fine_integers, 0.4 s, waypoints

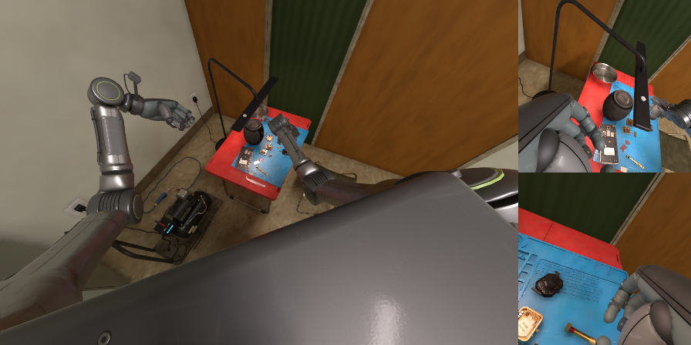R 709 -387 46, 6 4 -100, 40 -92 -1, 8, tips 20 37 128, 21 75 130, 7 52 87, -12 48 78, -26 47 68. L 663 51 341, -53 -60 -60, -84 38 38, 11, tips 21 -35 128, 21 -76 130, 8 -51 88, -12 -48 78, -26 -46 71. Camera 120 -23 804, 49 -18 -85, -33 -94 0
70915,-38658,4586,-30535,-6330,-1099,841,2007,3718,12765,2138,7489,12956,711,5189,8728,-1183,4805,7790,-2609,4742,6794,66282,5095,34065,13665,-17445,1970,1061,2114,-3519,12846,2102,-7580,12963,780,-5140,8810,-1154,-4795,7824,-2555,-4624,7071

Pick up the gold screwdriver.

72855,-37993,2525,-30303,-7047,-1643,727,2018,3794,12766,2129,7391,12956,693,5213,8799,-1192,4814,7807,-2510,4739,7022,66271,5070,34068,13659,-17442,1971,1050,2126,-3530,12783,2106,-7616,12919,779,-5148,8830,-1163,-4804,7804,-2508,-4648,7010
